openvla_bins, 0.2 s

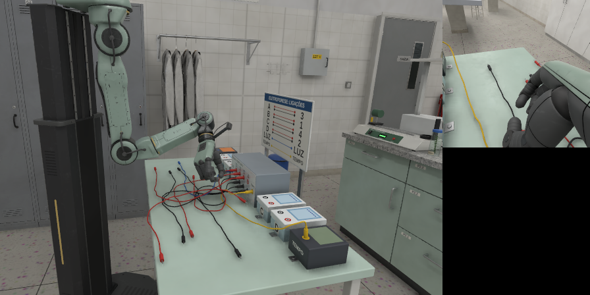R -8 125 1126, 41 91 4, -42 23 -88, 9, tips 22 36 129, 23 76 131, 8 52 89, -13 48 80. Base. Camera 528, 3 -97 -25

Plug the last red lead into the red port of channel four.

120 135 167 131 102 132 20 128 128 128 128 128 128 128 128 128 128 128 128 128 128 128
